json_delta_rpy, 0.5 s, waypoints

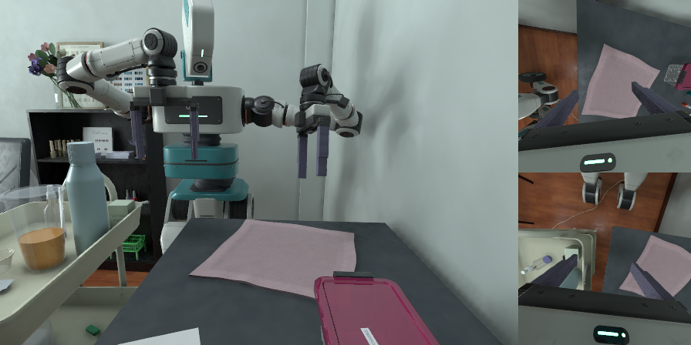R 440 13 959, 0 0 -100, 0 100 0, 128. L 403 380 908, 29 -2 -96, 93 24 28, 128. Camera 1139 282 1072, -97 -5 -22, -5 100 1

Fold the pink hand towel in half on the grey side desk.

{"right": {"position": {"x": 0.5, "y": 1.0, "z": -0.3}, "rotation": {"roll": 0.2, "pitch": 0.1, "yaw": -0.7}}, "left": {"position": {"x": 5.9, "y": -5.3, "z": -0.3}, "rotation": {"roll": 1.1, "pitch": -0.7, "yaw": -2.2}}}
